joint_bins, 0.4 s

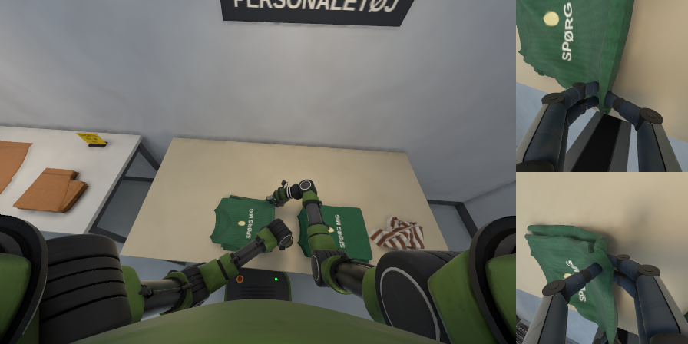R joints 1 5 72 63 -80 80, 489 -78 891, 3 37 -93, -8 -92 -37, 0, tips 0 -8 142, 12 9 145, -12 9 145. L joints -57 -3 89 11 -72 140, 280 -60 886, 4 38 -93, -8 -92 -38, 2, tips 0 8 141, 12 -11 145, -12 -11 145. Torso joints 817. Base. Head 0 57. Camera 103 0 1809, 54 0 -84, 0 -100 0

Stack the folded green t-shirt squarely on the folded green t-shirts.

128 128 128 128 128 128 0 128 128 128 128 128 128 128 128 128 128 128 128 128 128 128 0 128 128 128 128 128 128 128 128 128 128 119 33 128 128 128
